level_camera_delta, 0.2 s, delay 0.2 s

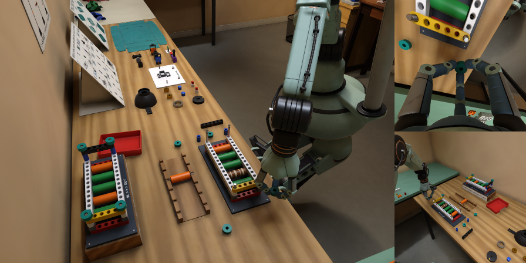R 191 607 483, 0 100 0, 99 0 15, 19, tips 0 -16 146, 16 9 146, -15 9 146. Base. Camera 683, -2 64 77, 100 3 0

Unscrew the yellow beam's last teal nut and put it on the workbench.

R513555479500539500486t500516491i481487488m520490489
